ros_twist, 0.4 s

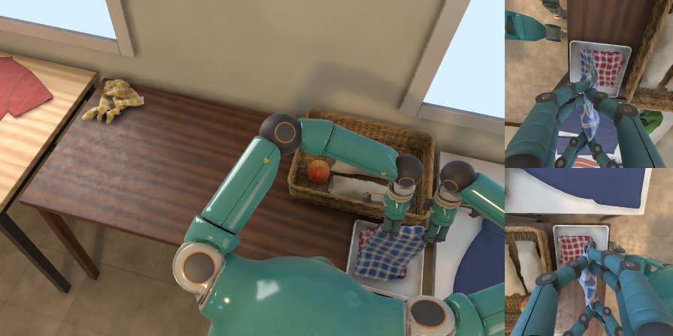R 357 -284 1031, -4 -11 -99, -100 -6 5, 0, tips 0 -9 146, 12 7 147, -12 7 148. L 350 -174 1021, -4 -10 -99, 100 5 -4, 0, tips 0 4 146, 12 -9 147, -12 -10 148. Base. Camera -285 38 2050, 56 15 -81, 28 -96 2

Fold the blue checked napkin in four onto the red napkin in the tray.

right_twist: {linear: {x: 0.088, y: 0.004, z: -0.064}, angular: {x: 0.03, y: -0.24, z: -0.06}}
right_gripper: {position: 0.000}
right_thumb: {thumb_x: 0.000, thumb_y: 0.000, thumb_z: 0.000}
right_index: {index_x: 0.000, index_y: 0.000, index_z: 0.000}
right_middle: {middle_x: 0.000, middle_y: 0.000, middle_z: 0.000}
left_twist: {linear: {x: 0.094, y: 0.004, z: -0.060}, angular: {x: 0.03, y: -0.23, z: -0.06}}
left_gripper: {position: 0.000}
left_thumb: {thumb_x: 0.000, thumb_y: 0.000, thumb_z: 0.000}
left_index: {index_x: 0.000, index_y: 0.000, index_z: 0.000}
left_middle: {middle_x: 0.000, middle_y: 0.000, middle_z: 0.000}
cmd_vel: {linear: {x: 0.000, y: 0.000}, angular: {z: 0.000}}
